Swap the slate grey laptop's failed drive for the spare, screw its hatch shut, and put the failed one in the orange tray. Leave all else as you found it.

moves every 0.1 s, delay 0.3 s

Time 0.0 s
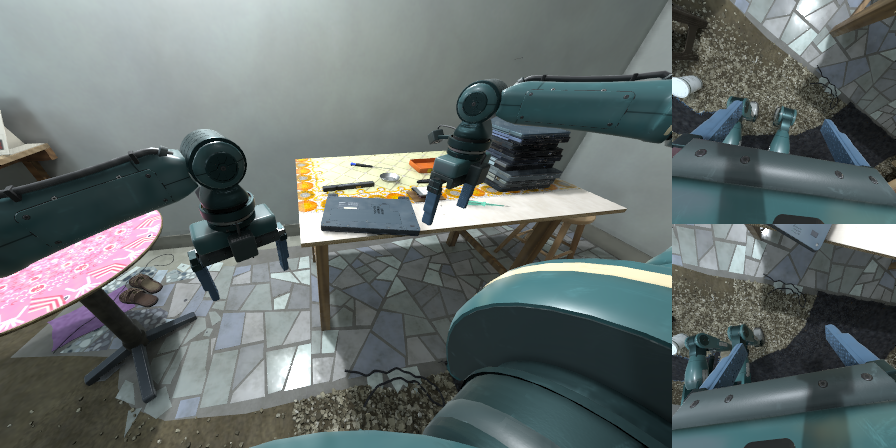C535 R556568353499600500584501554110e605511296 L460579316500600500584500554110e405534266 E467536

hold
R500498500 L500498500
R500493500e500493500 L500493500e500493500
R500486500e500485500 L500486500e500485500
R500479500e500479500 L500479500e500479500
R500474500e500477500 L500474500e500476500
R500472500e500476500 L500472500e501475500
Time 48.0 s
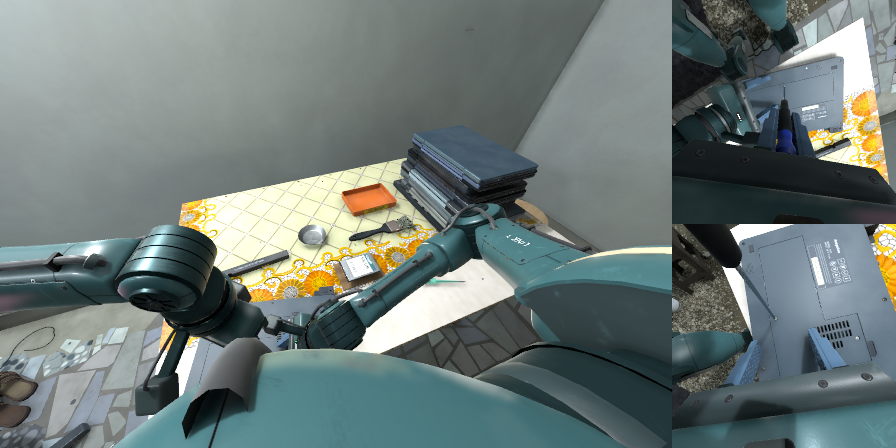C545 R467634279442581493489501599066e562574320 L459597279500600500403500524016e385543267 E480545

L498504499500437500500
L498504499500437500500
L499504498500436500500
L499504498501437500500
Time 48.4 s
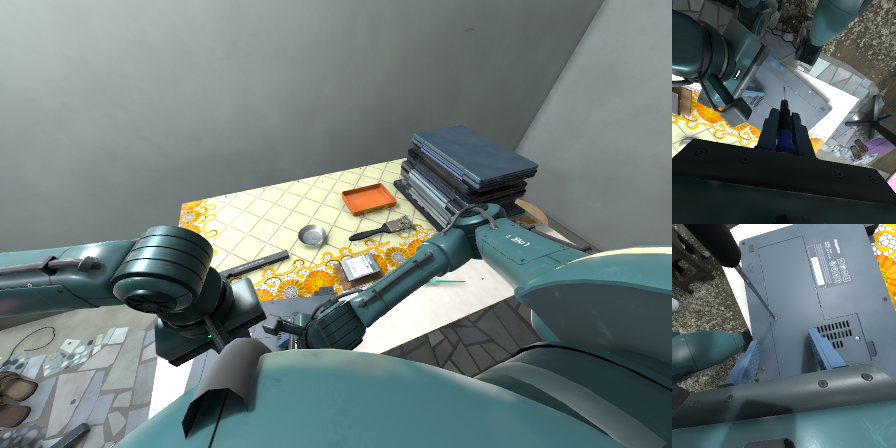C545 R467634279442581493489501599066e562574320 L458597278500600500428500431016e384546266 E480545

L500504498500436500500e499505499
L500504498500436499500
L501504499500437500500
L501504499500436500500
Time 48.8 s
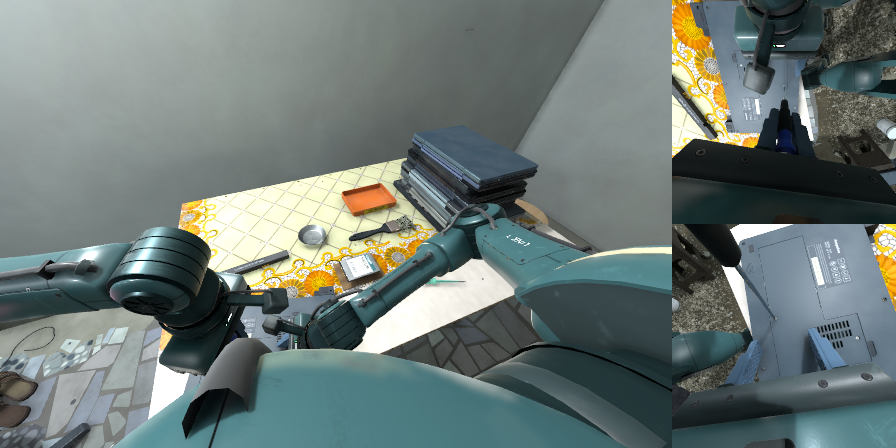C545 R467634279442581493489501599066e562574320 L458597278500600500509500400016e384548266 E480545

L501504499500436500500
L501504499501436499500
L501504500501437499500
L502504501500437499500
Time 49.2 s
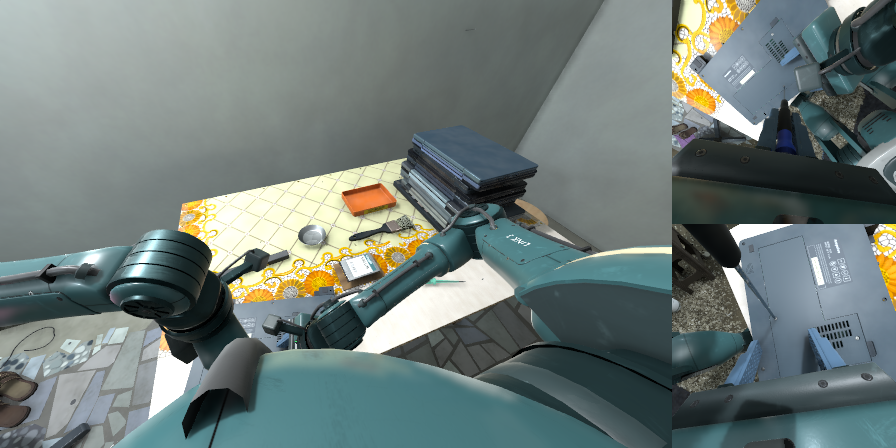C545 R467634279442581493489501599066e562574320 L458597277499600500577501436016e384550266 E480545

L502504502500437499500
L501504501500437500500e502507500
L501504502500436500500
L500504502500440500500
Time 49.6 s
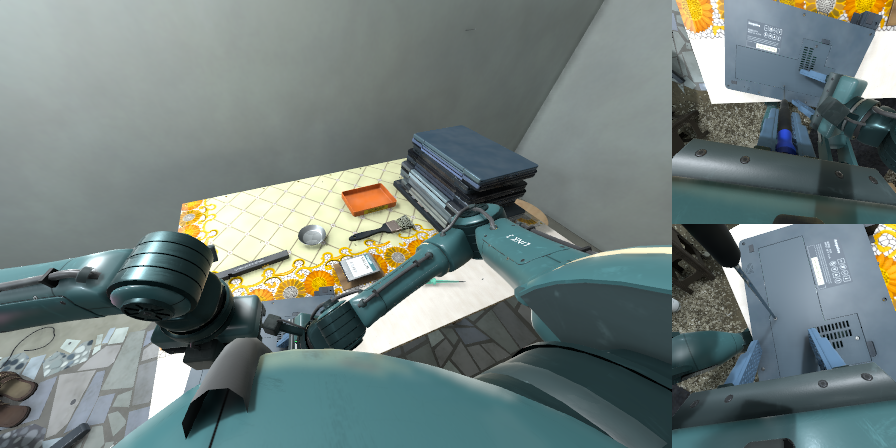C545 R467634279442581493489501599066e562574320 L459597277500600500598500521016e385553266 E480545

L500502501500466500500
L499500500501496500500
L499500499500527500500
L499500499500548500500
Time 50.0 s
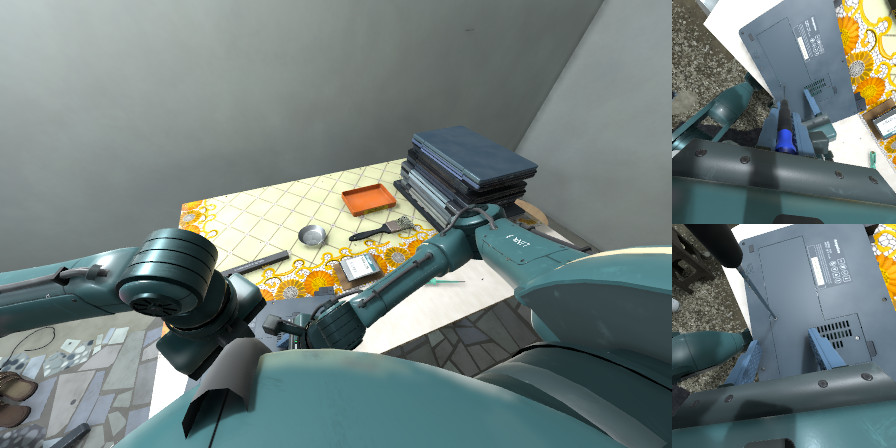C545 R467634279442581493489501599066e562574320 L460598278500600500546500589016e386556266 E480545

L499500499500559500500
L498500499500561500500
L498500499499561501500
L498500500499562501500
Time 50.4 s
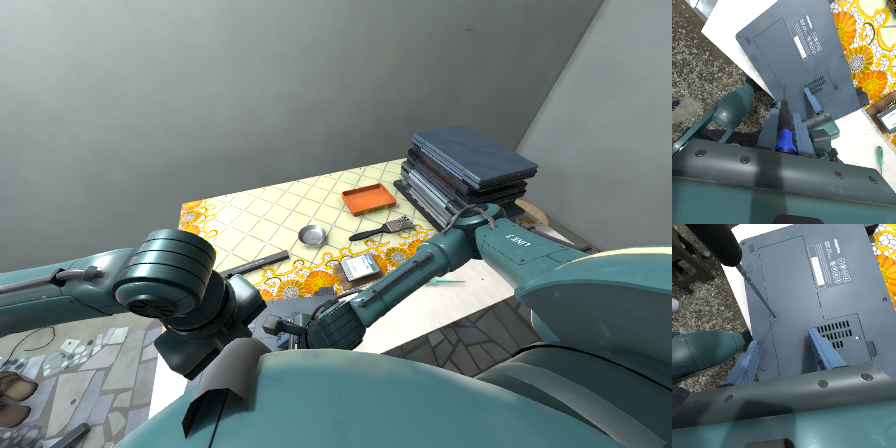C545 R467634279442581493489501599066e562574320 L459598277500600500569500573016e386555266 E480545

L498500500500562500500e497490499
L498500501500562500500
L498500501500561501500
L499500501499561501500
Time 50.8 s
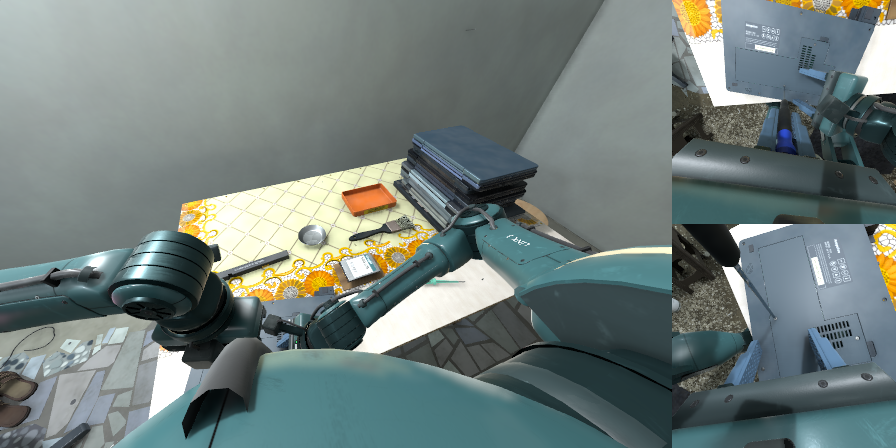C545 R467634279442581493489501599066e562574320 L459598277500600500600500494016e385553266 E480545

L499500501499562500500
L499500502500562500500
L499500502500561500500
L500500502500561500500
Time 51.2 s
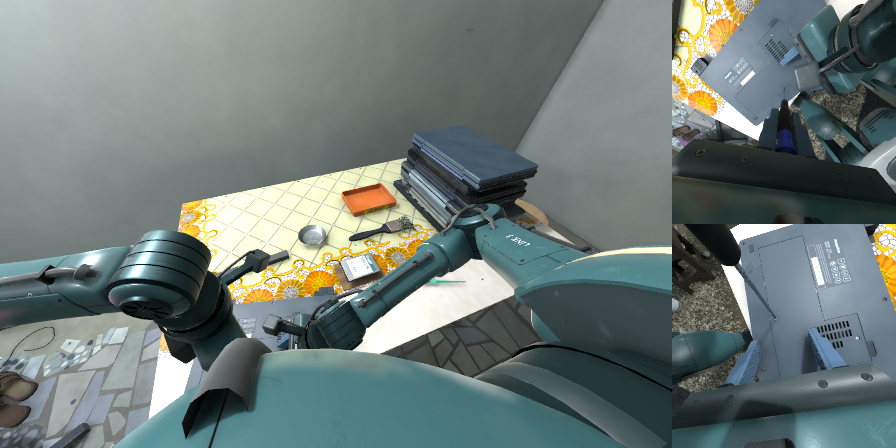C545 R467634279442581493489501599066e562574320 L458598277499600500559501419016e384549266 E480545

L501500502500561500500
L501500502500562500500
L501500501500562501500e501491503
L501500501500562501500
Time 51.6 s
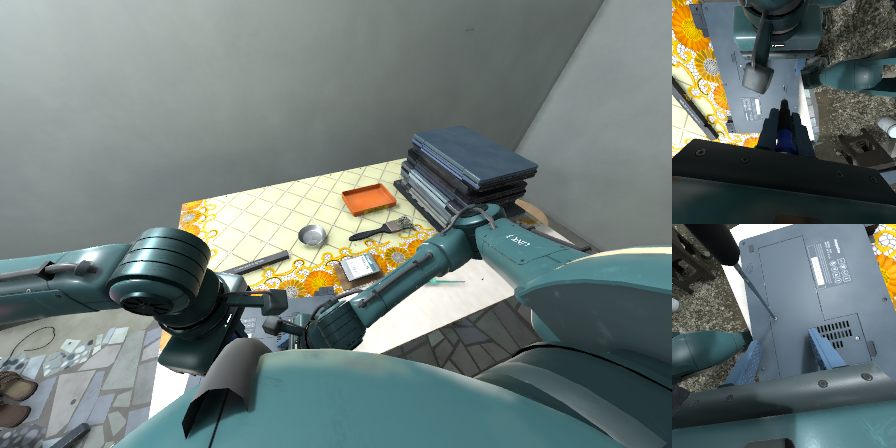C545 R467634279442581493489501599066e562574320 L458598278500600500475500403016e384548265 E480545

L501500501500562500500
L501500501499562500500
L501500500499561500500
L502500500500562500500
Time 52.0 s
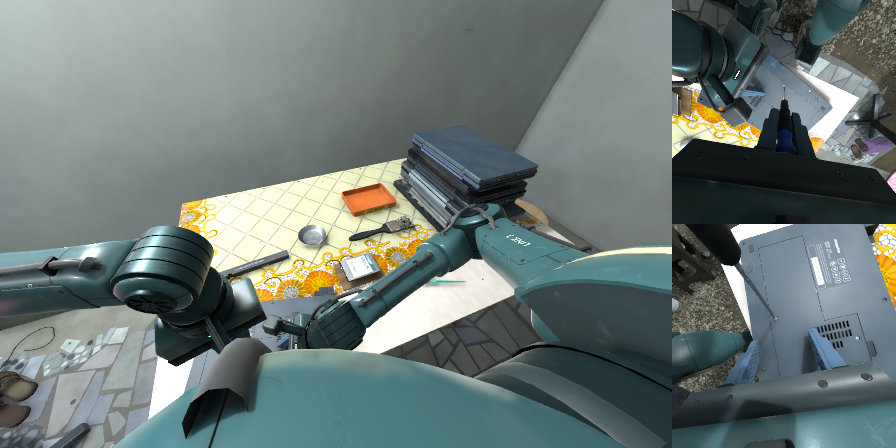C545 R467634279442581493489501599066e562574320 L458597278499600501409500458016e384545267 E480545

L502500499500561500500
L502500499500558500500
L501502499500537500500
L500504500500515500500
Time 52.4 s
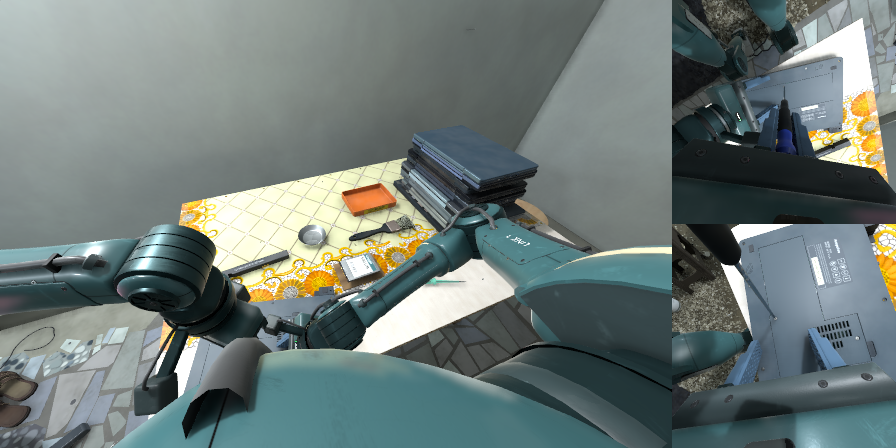C545 R467634279442581493489501599066e562574320 L459597279500600500416500554016e385543267 E480545

hold
L499504500
hold
hold
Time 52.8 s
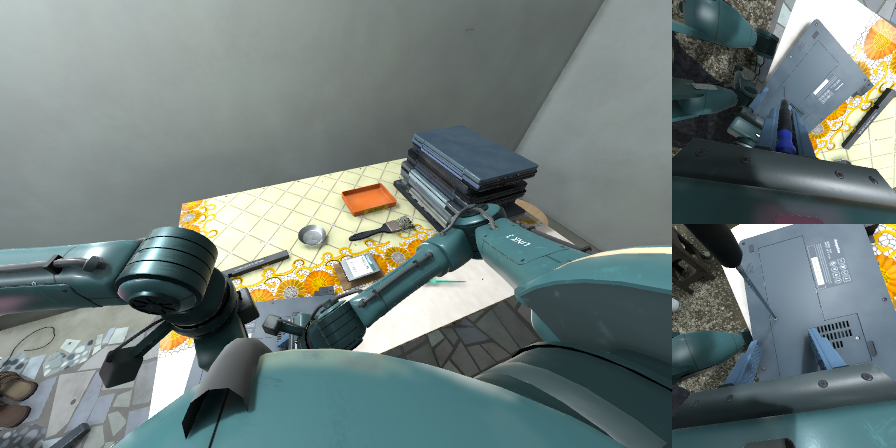C545 R467634279442581493489501599066e562574320 L459598278500600501447499585016e385543268 E480545

L499504501500475500500
L498503501500450500500e499502499
L498503501500437500500
L498503500500436500500
L497503500500436500500
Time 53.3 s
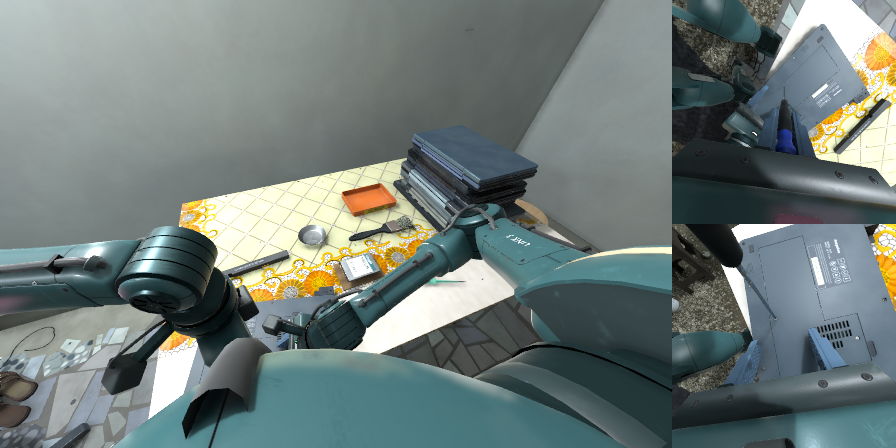C545 R467634279442581493489501599066e562574320 L459597279500600500430500572016e385543267 E480545

L497503500500436499500
L497503499500436499500
L498503499500437500500
L499503498500437500500
